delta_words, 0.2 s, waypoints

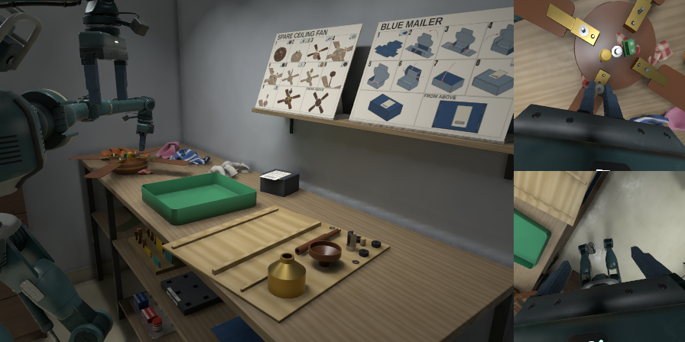R -303 54 772, 0 100 0, -8 0 -100, 110. L -536 355 1686, -17 99 -2, -11 0 99, 16. Base. Camera 477, 0 26 96, 100 -1 0

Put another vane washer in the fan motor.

R left 1 L left 1 down 4 away 1 tipleft 1 close 16 B500500500
